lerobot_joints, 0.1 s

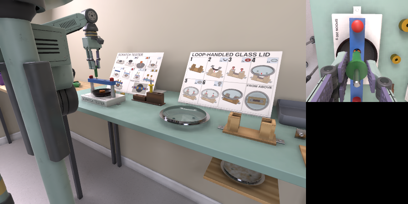R joints -73 112 67 87 68 112 81, 669 205 202, 0 0 -100, 97 -24 0, 27. Torso joints 613. Base. Camera -67 -413 274, 89 33 -31, 34 -94 -2
{"j1.pos": -72.8, "j2.pos": 111.5, "j3.pos": 66.7, "j4.pos": 87.3, "j5.pos": 67.8, "j6.pos": 112.3, "j7.pos": 80.6, "grip.pos": 23, "t1.pos": 613.4, "forward.pos": 0.0, "left.pos": 0.0, "turn_left.pos": 0.0}

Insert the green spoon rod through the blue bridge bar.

{"j1.pos": -73.4, "j2.pos": 110.3, "j3.pos": 67.3, "j4.pos": 89.1, "j5.pos": 68.4, "j6.pos": 111.2, "j7.pos": 80.1, "grip.pos": 16, "t1.pos": 613.5, "forward.pos": -0.1, "left.pos": 0.0, "turn_left.pos": 0.0}
